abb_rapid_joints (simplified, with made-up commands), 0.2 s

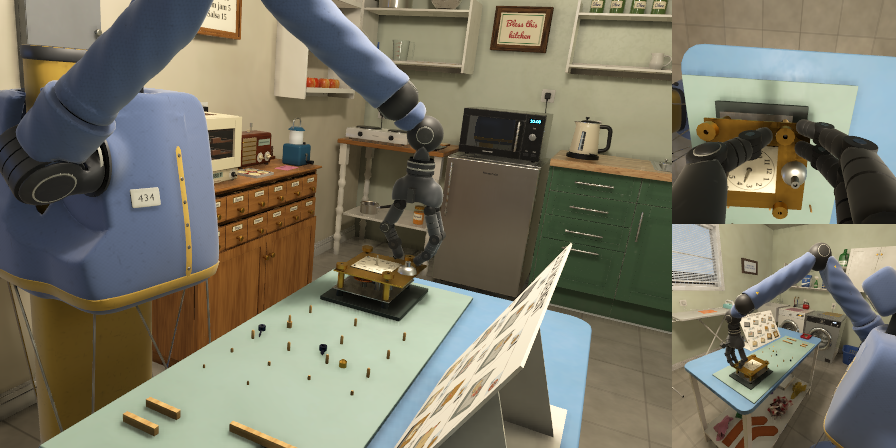R joints 142 -14 -130 95 -31 45 -162, 651 273 104, 0 -1 -100, 99 13 0, 30, tips 0 -27 177, 15 25 178, -15 26 178. Torso joints 454. Base. Camera 1141 -782 472, -53 81 -26, 82 57 8
MoveAbsJ [141.8,-13.8,-129.6,95.2,-31.2,45.4,-162.3], v10, fine, tool0;
g_MoveTo 29.5;
Set_thumb [0.0,-26.7,176.6];
Set_index [15.2,25.0,178.2];
Set_middle [-15.2,25.6,177.8];
Set_torso [454.2];
Set_base [0.0,0.0,0.0];

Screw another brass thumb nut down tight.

MoveAbsJ [141.8,-13.8,-129.6,95.3,-31.2,45.3,-162.3], v10, fine, tool0;
g_MoveTo 28.0;
Set_thumb [0.0,-24.2,176.6];
Set_index [15.2,22.7,178.3];
Set_middle [-15.2,23.6,177.7];
Set_base [-0.1,0.0,0.0];
